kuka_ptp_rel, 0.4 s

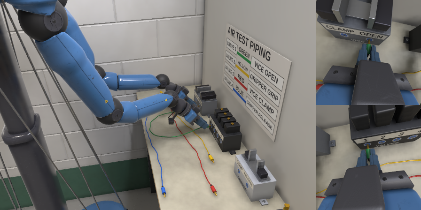R joints -29 17 64 -34 -47 51, 629 -17 52, 70 -8 -71, -11 -99 0, 13. L joints -4 11 72 3 -37 -4, 651 167 52, 71 -9 -70, -12 -99 0, 12. Torso joints 830. Base. Camera 167 -953 770, 22 83 -51, 96 -28 -5

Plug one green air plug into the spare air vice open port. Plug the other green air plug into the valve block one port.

R: PTP_REL {A1 1.31, A2 2.87, A3 -4.30, A4 0.19, A5 1.82, A6 -0.49}
R: GRIP(0.4)
L: PTP_REL {A1 -0.18, A2 3.21, A3 -4.66, A4 -0.12, A5 1.32, A6 0.18}
L: GRIP(0.4)
SET_base({forward -0.5, left 0.0, turn_left 0.02})
